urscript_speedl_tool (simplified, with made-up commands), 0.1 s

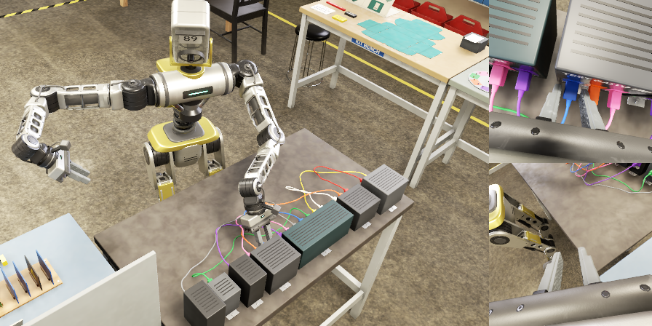R -437 1061 1126, 68 70 20, 29 0 -96, 26. L 165 1230 1027, 33 87 -37, -75 0 -66, 29. Base. Camera 1289, 5 65 76, 100 -8 0

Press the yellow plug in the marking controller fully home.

right: speedl(in_tool([0.000, 0.000, 0.000, 0.00, 0.00, 0.00]), a=5)
right: rq_move(195)
left: speedl(in_tool([0.003, 0.002, -0.051, 0.00, 0.00, 0.00]), a=5)
left: rq_move(188)
set_base([0.000, 0.000, 0.00])
